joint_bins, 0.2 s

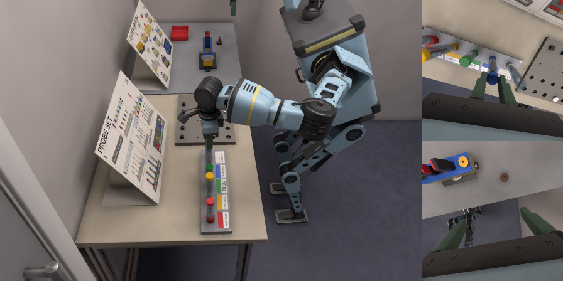R joints 23 110 20 113 114 -96 29, 380 -441 218, 0 0 -100, 0 -100 0, 110. L joints 143 65 -108 88 -80 95 -152, 512 456 149, 0 0 -100, 11 -99 0, 24. Torso joints 404. Base. Camera 516 1237 935, -1 -71 -70, -100 2 0

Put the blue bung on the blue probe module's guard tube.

128 128 128 128 128 128 128 255 128 128 126 128 128 126 128 0 128 128 128 128
